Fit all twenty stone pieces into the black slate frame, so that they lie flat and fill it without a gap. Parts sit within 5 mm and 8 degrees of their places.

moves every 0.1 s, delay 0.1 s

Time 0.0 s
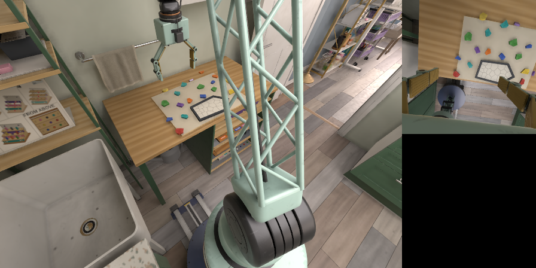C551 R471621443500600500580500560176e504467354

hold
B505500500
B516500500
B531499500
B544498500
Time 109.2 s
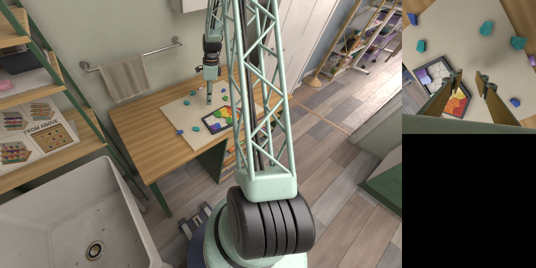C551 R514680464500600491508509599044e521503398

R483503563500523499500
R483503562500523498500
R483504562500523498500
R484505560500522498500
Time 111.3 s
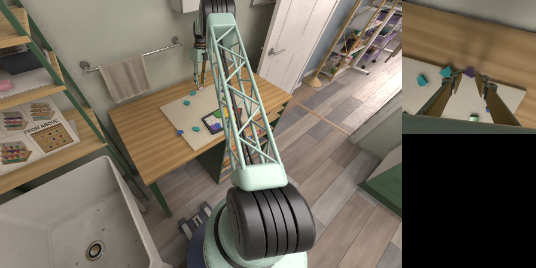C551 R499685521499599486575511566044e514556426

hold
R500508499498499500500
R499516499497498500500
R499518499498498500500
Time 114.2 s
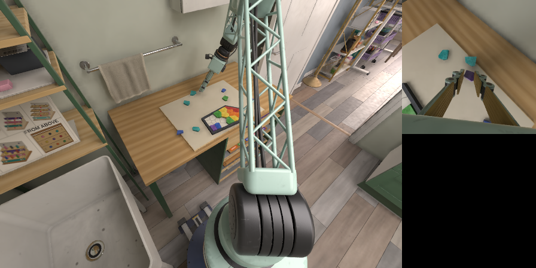C551 R504681499454589501520509598032e539524413

R505515485509491510500
R502514492505494506500
R498510496
R497505500
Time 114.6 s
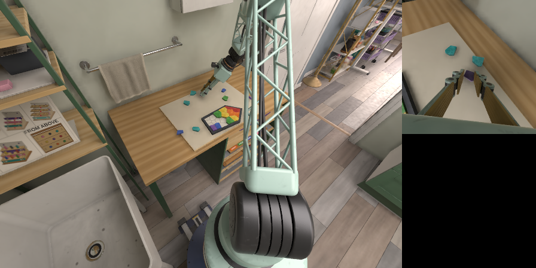C551 R506686494443582505509500600032e547526414

R498502500
R500500500500500500500
hold
hold
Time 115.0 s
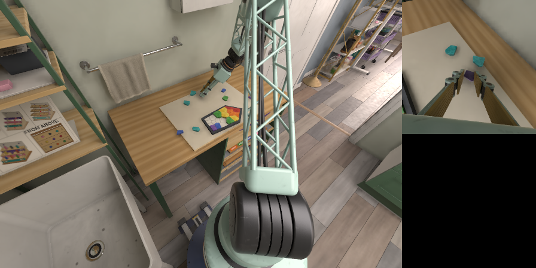C551 R505687494443582505508500600032e547527415

R500503500500500501500
R500507500
R500508500
R500506500
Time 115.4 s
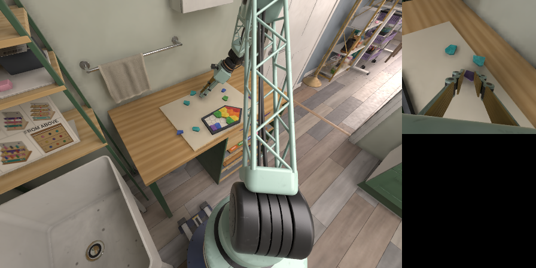C551 R505689494442582504508500600032e547528415

hold
hold
R500500500
hold
R500500500500500500510
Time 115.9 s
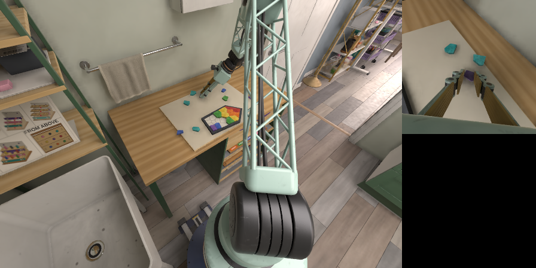C551 R505690494442582505508500600032e547530416

R500500500500500500508
hold
hold
hold
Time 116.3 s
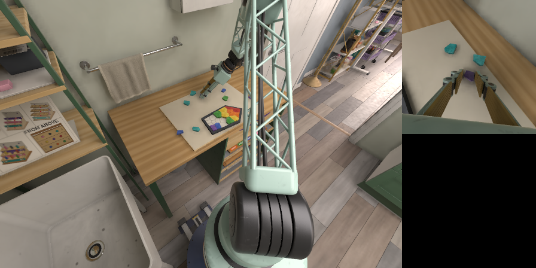C551 R505690494442582505508500600041e547530416

hold
R500491500
R500482500500500499504
R499478500500500494500
R497481500499500488500
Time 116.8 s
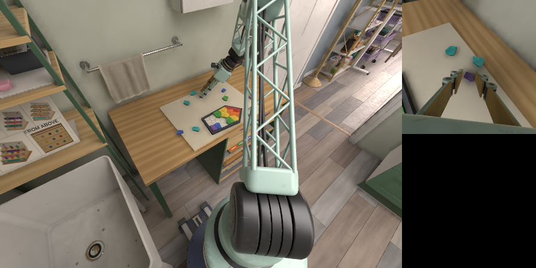C551 R505686494443582505508500600045e547527415

R495486500498500482500
R496490500497500478500
R496496500497500476500
R496500501498500476500
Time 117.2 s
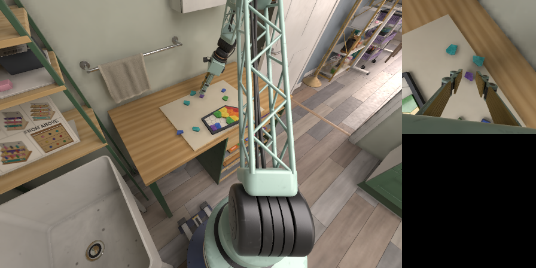C551 R504680494465593502508501600045e536518409

R496504501499500478500
R496507501499500480500
R498509501499500484500
R498510501499500488500
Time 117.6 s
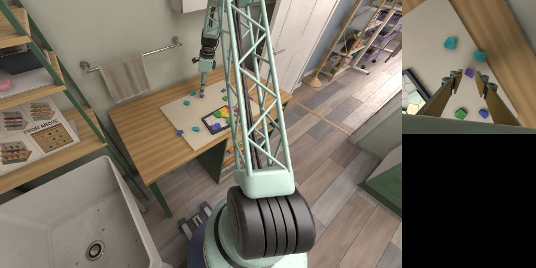C551 R502682494492600500509500600045e521516408

R500507500500500493500
hold
hold
hold
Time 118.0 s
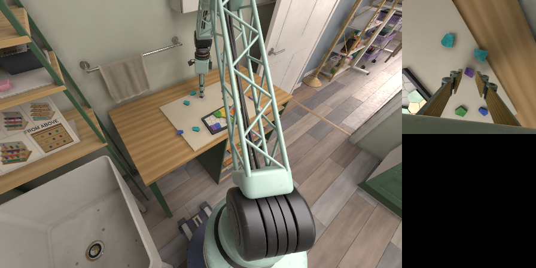C551 R502684494500600500509500600045e515519409

hold
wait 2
R499508499
R499515499500499500500
R499517499
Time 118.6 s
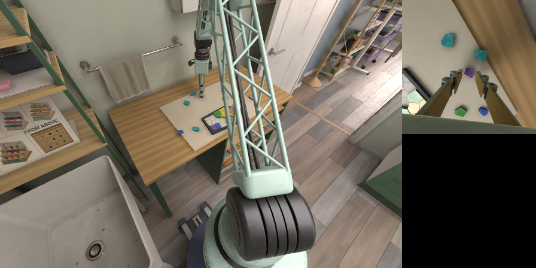C551 R502684494500600500509500600045e515519409

R500510500
R500504500
hold
hold
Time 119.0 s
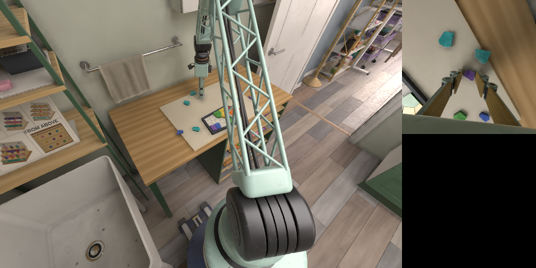C551 R502690494500600500508500600045e514522411

R500499500500500500474
hold
hold
hold
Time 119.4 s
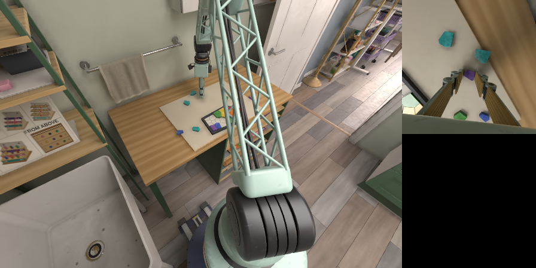C551 R502690494500600500508500600035e514522411

hold
hold
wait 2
R500490500
R501480497500501500500
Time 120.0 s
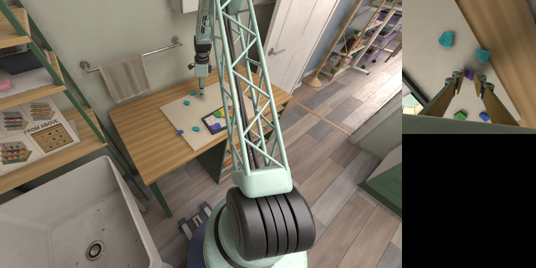C551 R502690494500600500508500600032e514522411

R503476484500505500500
R506482468499510500500
R509488454499514500500
R511490446499516500500
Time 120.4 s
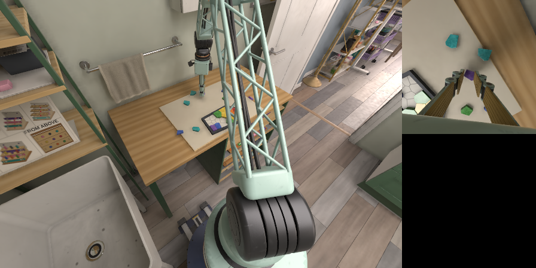C551 R503682487500600501515499599032e515513405

R511495443498516500500
R511497443497517500500
R511500444497517500500
R512501443497517499500
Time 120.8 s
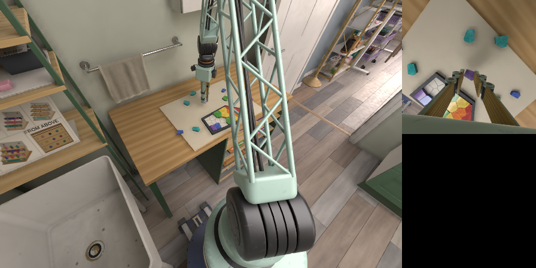C551 R508679465499600503538498592032e518499394

R511501443497517499500
R511502444497517500500
R510503448497516500500
R509505454497514500500
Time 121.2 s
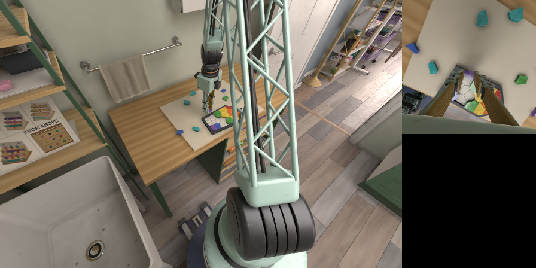C551 R512680441500600502560498580032e520490386

R507506465497510500500
R505506476498507500500
R503506488
R501506496
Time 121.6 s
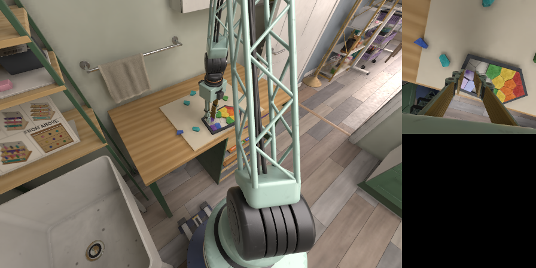C551 R515682425499600501572500570032e521487383

R500504501
R500502501
hold
hold
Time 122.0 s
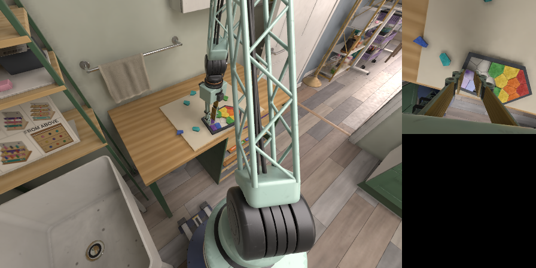C551 R516683424500600500572500569032e521488385

hold
R500504500
R500508499
R500509499
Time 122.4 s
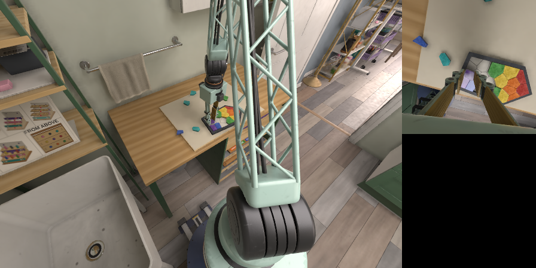C551 R516684425500600500572500569032e521488385

R500505499
R499502498
R499501498
R500501498
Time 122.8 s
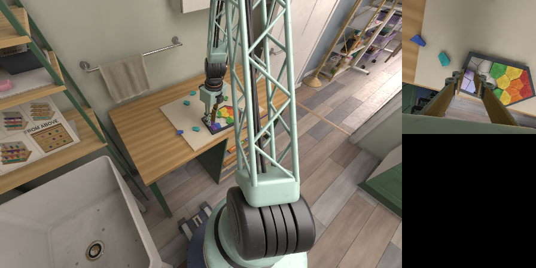C551 R516687424500600500572500569032e520490387

hold
hold
hold
R500500500500500500510
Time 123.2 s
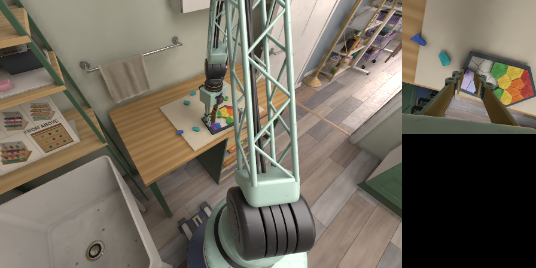C551 R516687423500600500572500569032e520490387

R500500500500500500506
hold
hold
hold
hold
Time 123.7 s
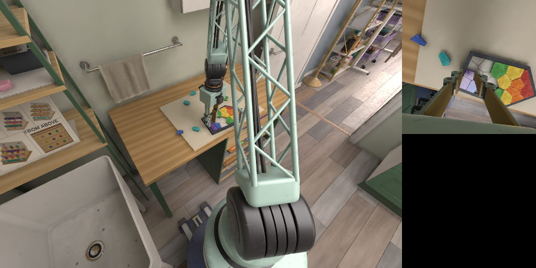C551 R516687423500600500572500569039e520490387

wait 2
R500492500
R502485502500499500508
R513485512499494501500
R527492524497488503500
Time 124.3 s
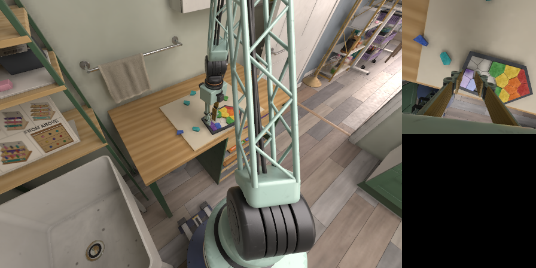C551 R516683424500600500571500570044e521488385

R539496534496484504500
R544496538497481505500
R546497540497480506500
R547499541498480506500
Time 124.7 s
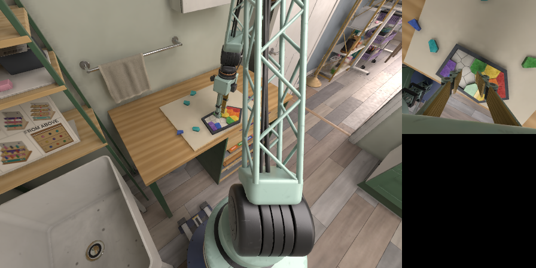C551 R532680438494600494552508585047e535490388

R548500541499480506500
R548500541499480506500
R549500542500480506500
R548501542500480507500
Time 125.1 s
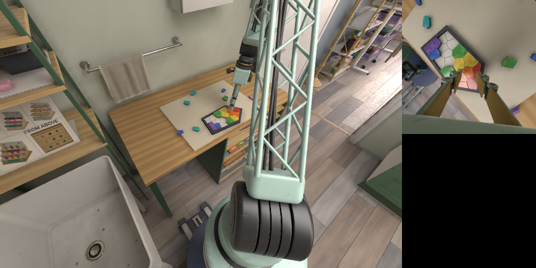C551 R552680455486598487523516596047e552500396

R548502542501480507500
R548503542501480507500
R547503542502480508500
R547504542502481508500
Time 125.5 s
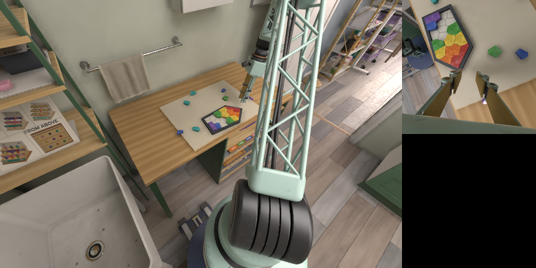C551 R573680473479596480492518598047e567516405

R544508539502482508500
R539511534502484507500
R530515527503488505500
R520516519503492503500
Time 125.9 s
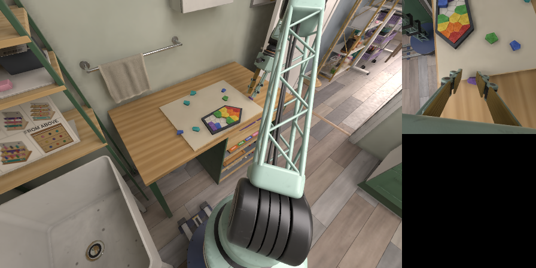C551 R589682486474593475468516593047e581538413

R510511510502496501500
hold
R499501501
hold
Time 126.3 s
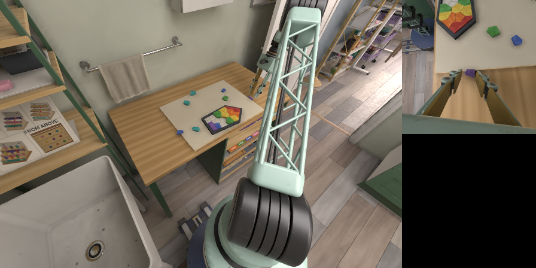C551 R595686491472593474460513591047e585549416

hold
hold
R496508498504500496500
R493515496507499492500
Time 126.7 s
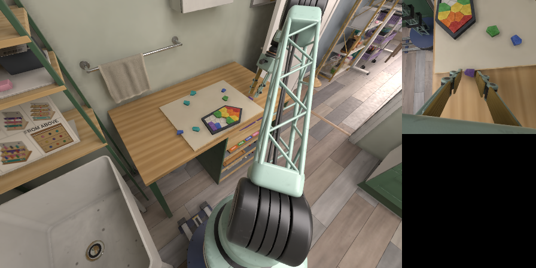C551 R595687492473593476461512591047e584548416

R493514495506499493500
R497509498
R500505499
hold
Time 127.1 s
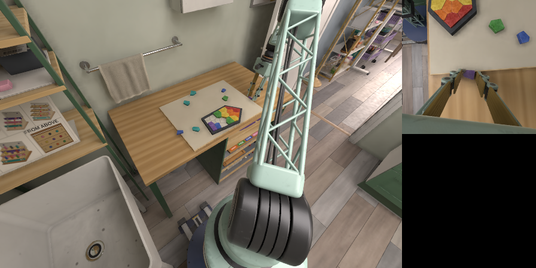C551 R592692490480596481461509591047e580541415

R500499500500500500474
hold
hold
hold
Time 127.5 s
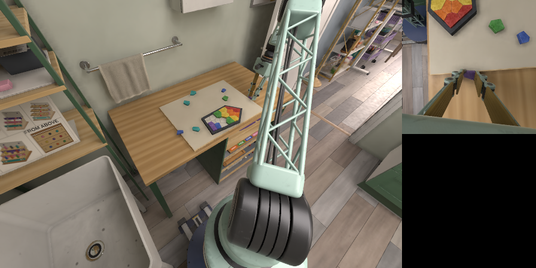C551 R592692490480596481461509591036e580541415

hold
hold
R500484500
R499470499500502499500
R495469495500509493500
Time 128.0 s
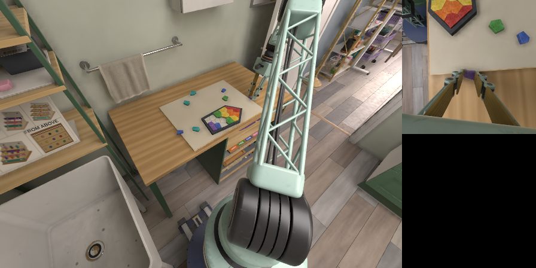C551 R592690490480596481461509591035e580540414

R489483491500517487500
R486493489501522483500
R486495488502523482500
R485498489503523483500
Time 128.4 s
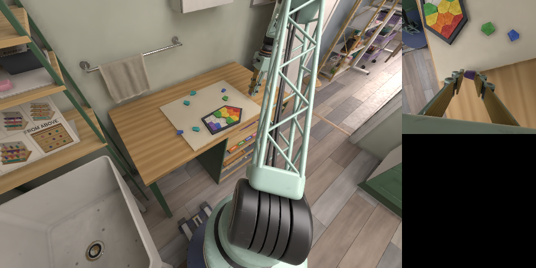C551 R589681487491599486483512598035e572525409

R486503489504522485500
R487507490504521486500
R489512492504518489500
R491514493504514491500
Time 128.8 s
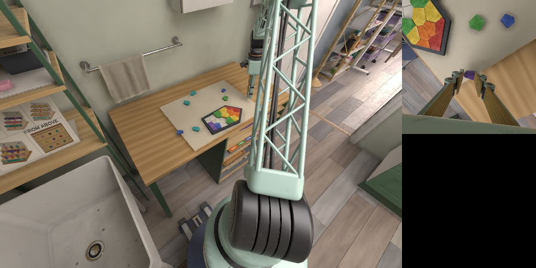C551 R583682483509599493518506598035e560516406

R495513496503508495500
R499509498501503498500
R501505499
hold
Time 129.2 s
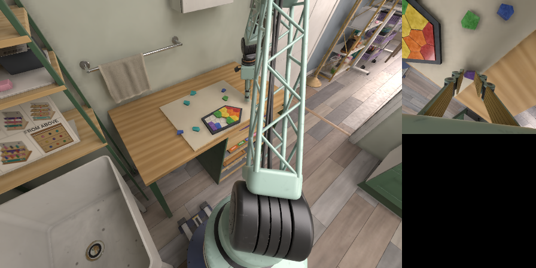C551 R581687481517598495531500595035e555516407

hold
hold
hold
R500504500
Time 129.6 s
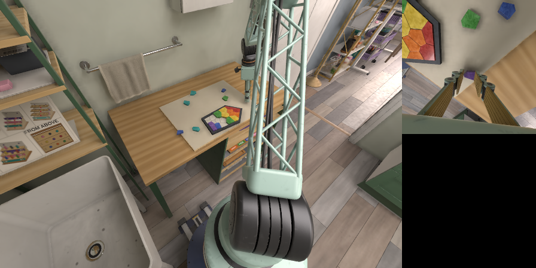C551 R581688481516599495531500595035e555516407

R500507500
R501508500
R500505500
hold
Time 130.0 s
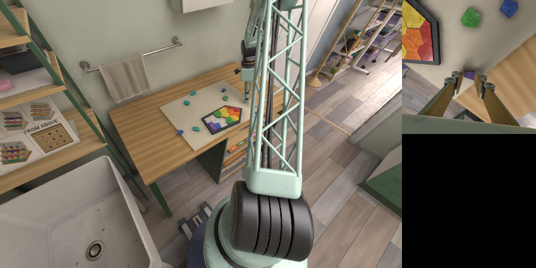C551 R581690481516599494531500595035e556518408

hold
hold
R500500500500500500510
R500500500500500500508
hold
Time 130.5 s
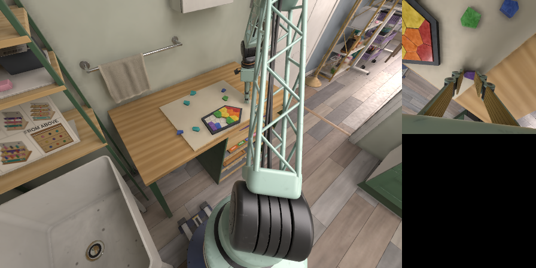C551 R581691481516599495531500595035e556518408

hold
hold
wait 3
R500492500
R501483500500500501504
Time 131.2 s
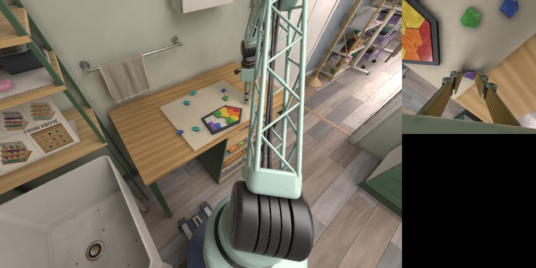C551 R581690480516599495531500595043e556518408

R502477499502500506500
R504480499503500511500
R505493498503501512500
R503504500503501510500
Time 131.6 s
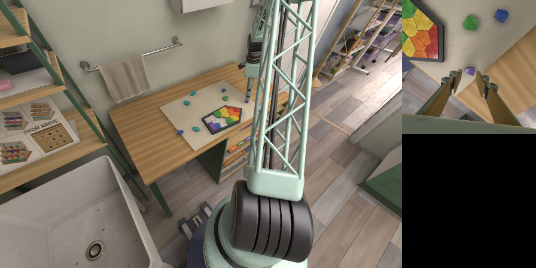C551 R582682480507600498531500595047e559512404

R501509500502500506500
hold
hold
hold
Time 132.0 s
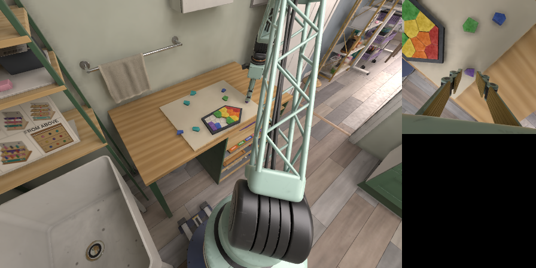C551 R583684480500600500531500595047e565512403

hold
hold
R501508500
R501516500500499500500
R501517500
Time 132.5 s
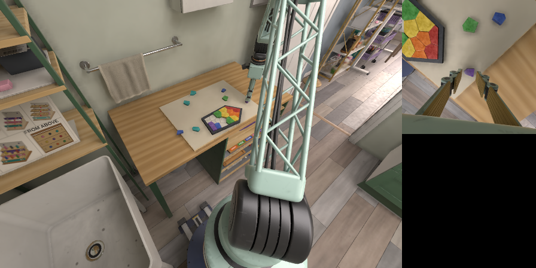C551 R583684480500600500531500595047e565513403

R500510500
hold
hold
hold
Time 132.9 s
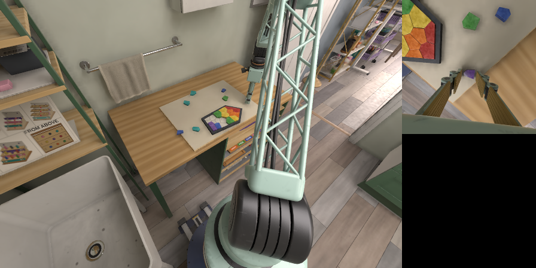C551 R583690480500600500530500595047e565516405

R500500500500500500474
hold
hold
hold
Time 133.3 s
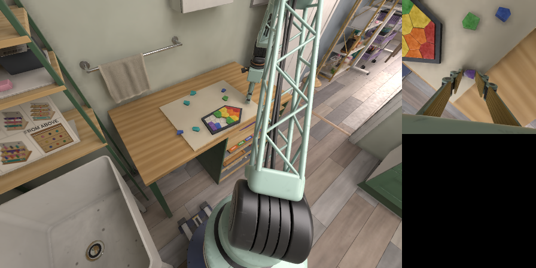C551 R583690480500600500530500595044e565516405

hold
hold
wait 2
R500490500
R499480499500502500500
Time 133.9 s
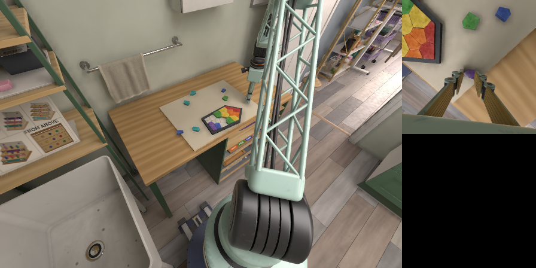C551 R583690480500600500530500595035e565516405

R492477493500514500500
R483483488500527500500
R477489484499536500500
R475492483499538501500
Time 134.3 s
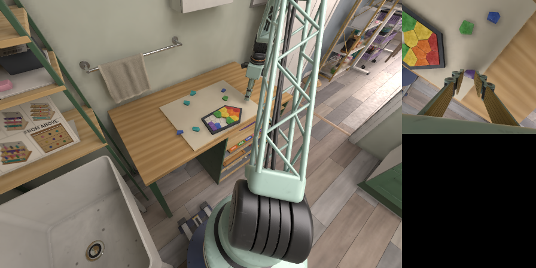C551 R580683478500600501549499587035e563509401

R475496483499539501500
R476498483499539501500
R476498483499539501500
R476499483499539501500
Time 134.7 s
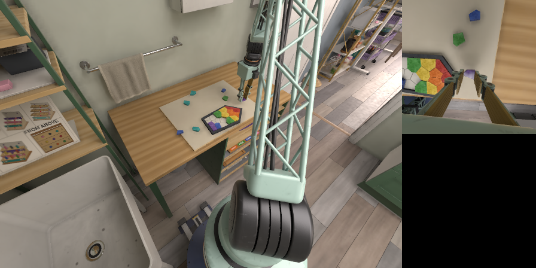C551 R569680471501600501588499547035e556503397

R476499484499539501500
R476499484499538501500
R476499483499538501500
R477499484499538501500
